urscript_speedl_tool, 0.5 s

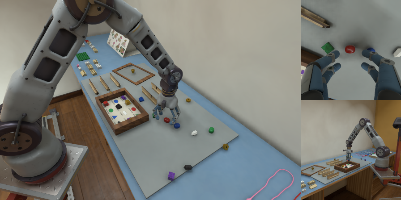R 75 585 577, -1 100 0, 88 1 -48, 54, tips 18 -35 147, 18 35 147, -18 35 146, -18 -35 147. Base. Camera 1402, 0 63 77, 100 0 0

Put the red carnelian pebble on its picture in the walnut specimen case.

speedl(in_tool([0.002, -0.002, 0.019, 0.01, 0.00, 0.01]), a=5)
rq_move(162)
set_thumb([0.000, 0.011, 0.000])
set_index([0.000, -0.010, 0.000])
set_middle([0.000, -0.010, 0.000])
set_ring([0.000, 0.011, 0.000])
set_base([0.000, 0.000, 0.000])
